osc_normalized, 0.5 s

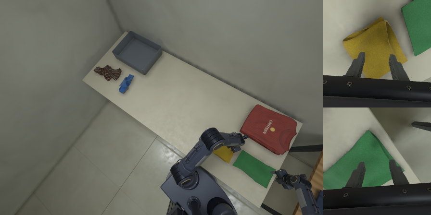R 505 -285 83, -1 7 -100, -40 -91 -6, 48. L 452 58 94, -4 -13 -99, -40 -90 14, 48. Base. Camera 140 266 1341, 13 30 -94, 71 -69 -13

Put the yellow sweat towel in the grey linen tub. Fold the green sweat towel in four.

[-0.069, -0.021, -0.041, 0.069, -0.044, 0.498, 0.12, -0.107, 0.245, -0.008, -0.029, 0.030, 0.523, 0.12, 0.000, 0.000, 0.000]
